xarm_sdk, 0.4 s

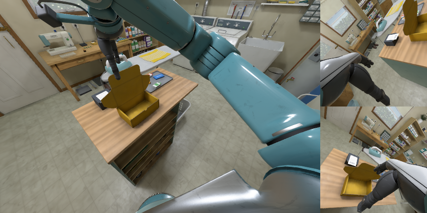R 503 -6 389, 0 0 -100, 100 0 0, 96, tips 15 -12 123, 21 106 124, 4 106 125. L 409 387 286, 0 0 -100, -100 0 0, 96, tips 15 12 123, 21 -106 124, 4 -106 125. Base. Head -20 46. Camera 130 -28 556, 65 -24 -72, -34 -94 0
right.set_servo_cartesian([503.0, -6.5, 389.2, -180.0, 0.0, 90.0])
right.set_gripper_position(850)
right.move_thumb(15.0, -12.0, 123.1)
right.move_index(21.2, 105.6, 124.3)
right.move_middle(4.0, 106.3, 125.3)
left.set_servo_cartesian([409.1, 386.6, 286.0, 180.0, -0.1, -90.0])
left.set_gripper_position(850)
left.move_thumb(15.1, 12.0, 123.1)
left.move_index(21.2, -105.6, 124.2)
left.move_middle(4.1, -106.2, 125.3)
base.move(0.0, 0.0, 0.0)
head.move(-20.0, 46.0)

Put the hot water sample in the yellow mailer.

right.set_servo_cartesian([502.8, -6.1, 389.2, -180.0, 0.0, 90.0])
left.set_servo_cartesian([409.1, 387.1, 285.8, 179.9, -0.1, -90.0])
base.move(5.1, -24.2, 2.2)
